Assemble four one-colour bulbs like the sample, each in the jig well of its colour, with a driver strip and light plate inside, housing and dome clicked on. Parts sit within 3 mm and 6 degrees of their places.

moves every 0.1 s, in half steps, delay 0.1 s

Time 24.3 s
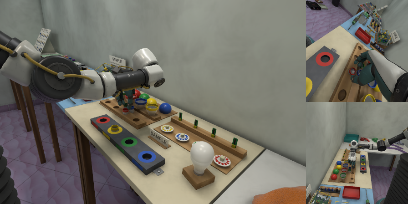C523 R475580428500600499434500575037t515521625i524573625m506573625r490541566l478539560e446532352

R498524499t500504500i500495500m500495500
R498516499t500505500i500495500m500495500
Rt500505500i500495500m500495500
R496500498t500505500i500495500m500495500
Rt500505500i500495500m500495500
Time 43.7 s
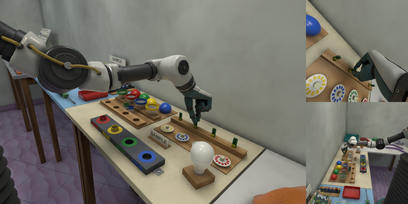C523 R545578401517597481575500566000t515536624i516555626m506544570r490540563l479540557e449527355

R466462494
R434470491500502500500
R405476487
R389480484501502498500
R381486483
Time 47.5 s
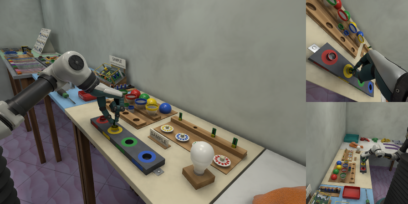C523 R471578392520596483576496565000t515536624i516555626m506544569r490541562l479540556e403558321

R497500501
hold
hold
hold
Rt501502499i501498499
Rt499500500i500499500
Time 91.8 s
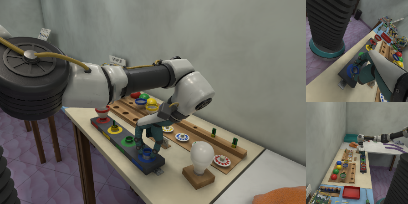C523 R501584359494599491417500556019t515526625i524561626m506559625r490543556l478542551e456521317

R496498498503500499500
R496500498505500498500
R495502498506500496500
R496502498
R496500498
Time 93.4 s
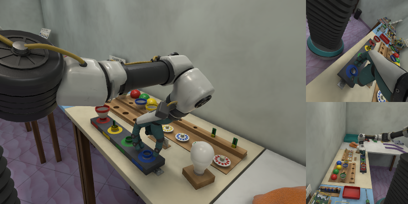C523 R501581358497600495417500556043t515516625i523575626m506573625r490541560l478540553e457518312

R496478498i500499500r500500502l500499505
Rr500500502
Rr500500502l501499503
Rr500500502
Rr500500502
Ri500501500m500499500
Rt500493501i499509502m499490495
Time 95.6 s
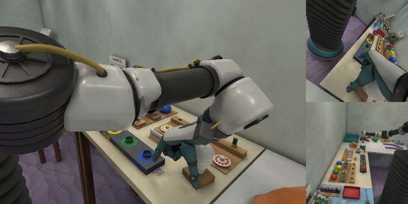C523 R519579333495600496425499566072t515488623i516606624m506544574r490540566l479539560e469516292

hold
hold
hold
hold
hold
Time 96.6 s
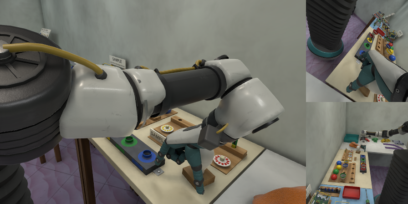C523 R519578332496600496426500567072t515488623i516606624m506544574r490540566l479539560e470516290

R498486499501506498500t500511501i499489501
R499474502503512497500
R504456506504522495500t500514501i500486501
R509446515504530495500t500512500i500487500
R516442529505536493500t500512500i500487500
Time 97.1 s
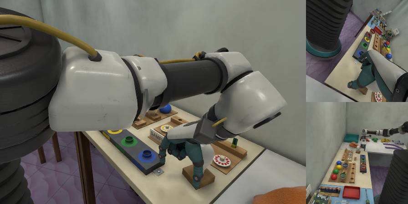C523 R520574332497600497431500573053t515500624i515593625m506544574r490540566l479539560e470510284

R523444543505538493500t500512500i500488500
R528454551506540492500t500511500i500488500
R531462559506540492500t500510500i500488500
R534472563506540492500t500509500i500489500
R535476565504538491500t500509500i500495500
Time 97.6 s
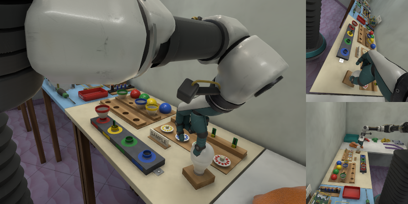C523 R526562342503600501458500591025t515518625i515572625m506544574r490540566l479539560e472499279

R536480564502538490500t500499500i500499500
R540480559502538490500t500504499i500494499m500500499r500500499l500500499
R544480554502540490500t500504500i500498500m500500501r500500501l501500500
R548480549500540489500t500504499i500497499m500499500r500501500
R552480545500540489500t500502500i500501500m500500501r500500501
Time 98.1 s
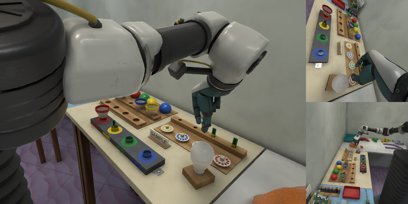C523 R537558357511599501490500600013t515526624i515564625m506544574r490540566l479539559e472510287

R557480540499538488500t500502499i500497499r500500499
R562480533499538488500t501506499i501493499m500500497r500500497l500500498
R565482531499540488500t500499501i500502501m499500500r499500500l499500500
R567490527496540489500t500502500i500500501m499500500r500500501
R568502525496538489500t499498501i499504501m500500502l500500501
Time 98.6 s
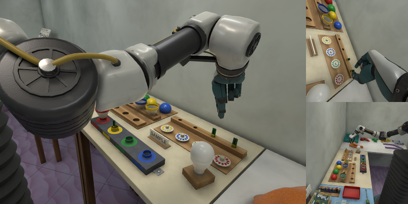C523 R552553367519598496524499597006t516531624i516561625m506543573r490540564l479539559e472520305

R561520525494538489500i499502500
R551538522494540489500
R536554518493540491500t500499500
R525562513493538491500
R511566509493536491500
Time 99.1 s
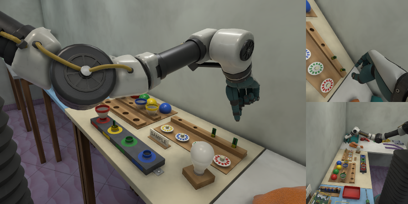C523 R567559372522596485555500583010t515529625i515565625m506543574r490540566l479539560e472523328

R504564506492534492500
R499554502493528495500
R498536499495518496500
R497518497497510497500
R496508498
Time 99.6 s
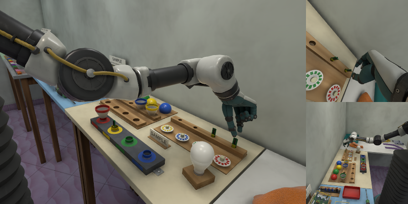C523 R570573374522594475574500567011t515528624i515565625m506543574r490540566l479539560e468525339

hold
hold
hold
R495508496t500506500i500495500
R495520496
R495522496t500505500i501495500
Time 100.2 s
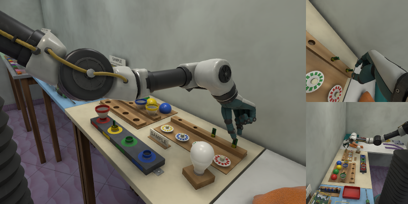C523 R570575374522594474576500566009t515529624i515564625m506543574r490540566l479539560e467525340

R496512498t500505500i501495500
R496504498t500504500i501495500
Rt500505500i500495500
Rt500501500i500498500
Rt500504498i500496498m500500498r500500499l500500499
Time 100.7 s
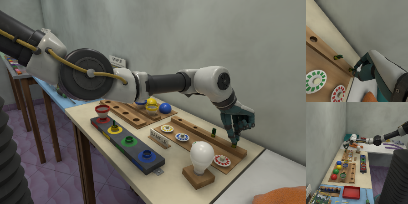C523 R570579373522594474576500566000t515536625i516557626m506543574r490540566l479539560e467525340

Rm500500497r500500497l500501498
Rt501506499i501495499m500500497l501500497
R496490500m500500497r500501498l501501498
R496482500
R496470498
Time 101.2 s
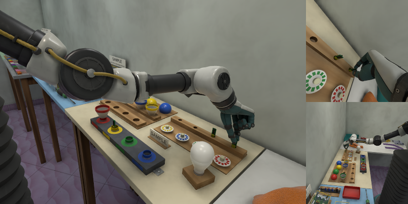C523 R570579373522594474576500566000t515537625i516556626m506544571r490540563l479539557e467525340

R493462497
R473464492
R447468488
R423476482
R407480479501502498500
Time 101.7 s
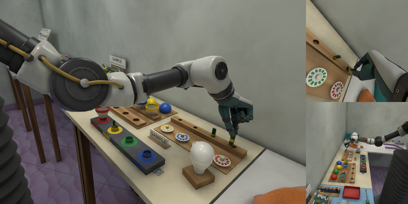C523 R567573373522594474576500566000t515537625i516557626m506544570r490541563l479540557e465531333

R395484476
R387486475
R387486475502502501500
R385488474
R385488474
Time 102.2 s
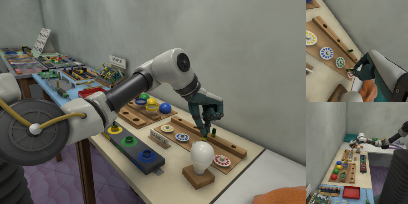C523 R543569367524594475576498565000t515537625i516556626m506544570r490541563l479540557e454542310

R385488474500502500500
R388488477
R390490476501502498500
R402492479
R418498484
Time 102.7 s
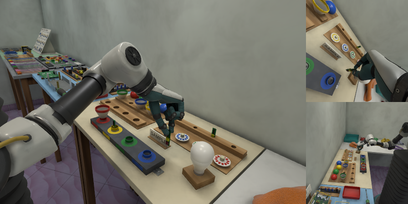C523 R513567361525594475577497564000t515537625i516556626m506544570r490541563l479540557e442545292

R443504490
R467514495
R486516498
R495510502
hold
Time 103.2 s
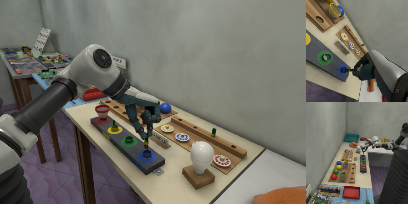C523 R500569358525594476577496564000t515537625i516556626m506544570r490541563l479540557e432548288

R499500502
hold
R499498502
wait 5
R500498504
hold
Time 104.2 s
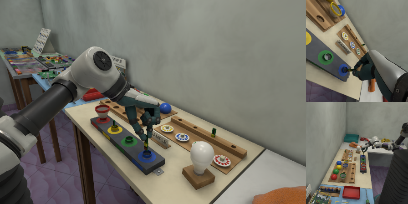C523 R500569358524594475577497564000t515537625i516556626m506544570r490541563l479540557e431548288

hold
hold
R499504502503500497500
R502510501504500495500
R500520500503500497500
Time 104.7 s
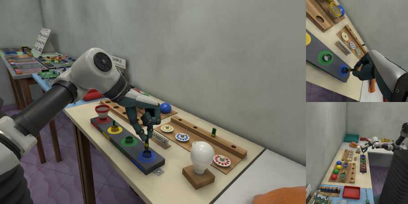C523 R500570358525594477577495564000t515537625i516556626m506544570r490541563l479540557e431548288

R499524502
R497526501
R499524502
R499518502
R499512502
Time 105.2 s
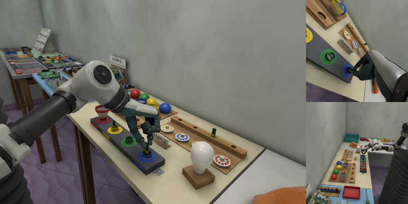C523 R500577358526594478577494564000t515537625i516556626m506544570r490541563l479540557e427550288

R499506502
hold
R497500501
hold
hold
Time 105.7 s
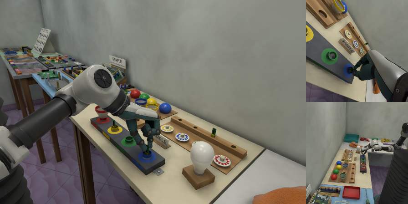C523 R500578358526594478577494564000t515537625i516556626m506544570r490541563l479540557e426550288

hold
Rt500502499i500497499r500500499
Rt500499500i500499500r500500499
Rt500498500i500502500r500500501
Rt500496500i500504500r500500501
Rt500493499i499508499m500500501r500500501l500500501
Rt500495499i499506499m500500502r500500502
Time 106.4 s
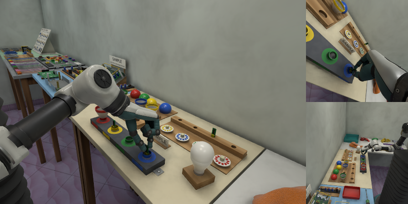C523 R500578358526594478577494564001t515535625i516558626m506544570r490541563l479540557e426550288

Rt500498500i499503500m500500502l500500502
Rm500500502r500500502
R499494502i500499500m500500502l500499501
R498490504t500501500m500500502r500499501l500499501
R497484503
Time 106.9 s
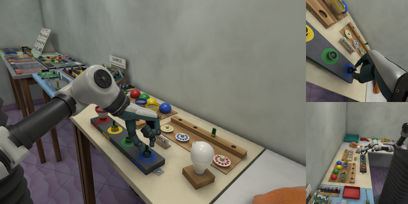C523 R500578358526594478577494564008t515530625i515563626m506544573r490541565l479540559e426550288

R495478502
R494476499
R494480499
R496486500
hold
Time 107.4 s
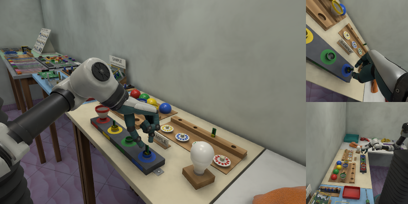C523 R500574358526594478577494564007t515531625i515563625m506543574r490540566l479539559e428549287

R497496501
hold
hold
hold
hold
R508492508t501497500i500503500
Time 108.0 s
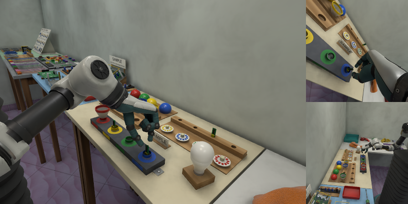C523 R499573358526594478577494564007t515531625i515563625m506543574r490540566l479539559e428549287

R519486512501500503500
R537484520503500503500t500498500
R553488528504500506500
R574492541508498508500
R592494549509498510500
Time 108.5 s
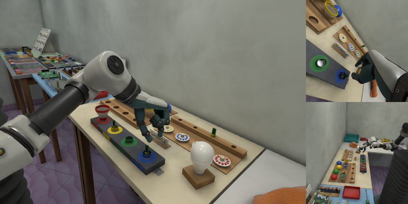C523 R508571362523595479577495563011t515528625i516565625m506544574r490540566l479539559e435547290

R603496554509498510500
R605496555509500510500
R604496556509500510500
R606496557509498508500
R604498556509498508500
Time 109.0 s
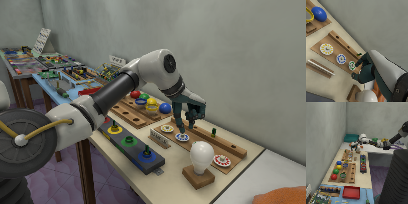C523 R533571375513598487577498564011t515528625i516565625m506544574r490540566l479539559e451544309

R598500551508498508500
R587502547508498508500
R571504537507498505500
R545508526505500504500
R525510513
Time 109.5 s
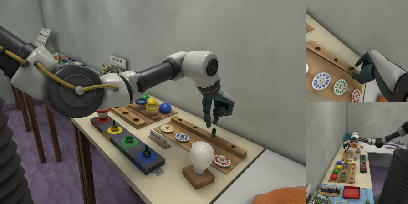C523 R555573386506600493576500565011t515528625i516565625m506544574r490540566l479539559e463532334

R508508506
hold
hold
R496496500
hold
hold
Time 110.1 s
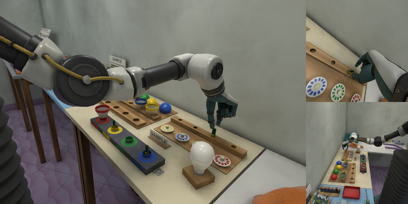C523 R558575388505600493576500565011t515528625i516565625m506544574r490540566l479539559e465528339

hold
hold
R496496498
R495494496
hold
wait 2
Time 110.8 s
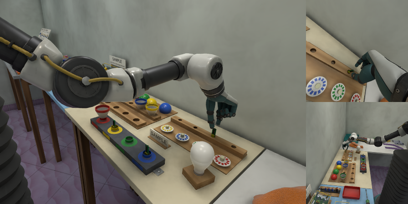C523 R557574387506600493576500565011t515528625i516565625m506544574r490540566l479539559e465529339

R497508497500498500500t500506500i500495500
R498516495500496500500
R498518495t500506500i500495500
R498512499t500505500i500494500
Rt500505500i501495500
Rt500505500i501494500
